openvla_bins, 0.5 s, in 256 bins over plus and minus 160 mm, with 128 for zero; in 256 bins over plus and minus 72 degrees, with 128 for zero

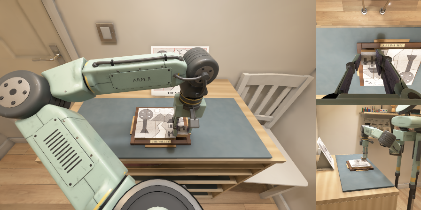R 91 87 457, -1 71 70, -100 -1 0, 39. Base. Head 0 45. Camera 467, 0 -71 -70

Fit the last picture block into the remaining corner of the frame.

129 130 130 128 128 128 66 128 128 128 128 128
